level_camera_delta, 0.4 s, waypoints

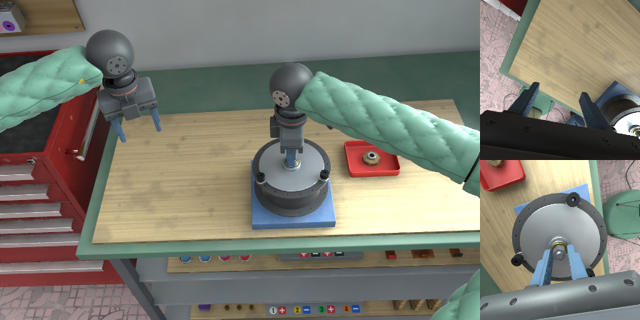R 55 759 626, 0 100 0, -7 0 -100, 26. L -281 681 657, 0 100 0, 94 0 33, 70. Camera 930, -6 77 63, 100 8 0

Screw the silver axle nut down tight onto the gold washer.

R501501500500407500501 L500500500
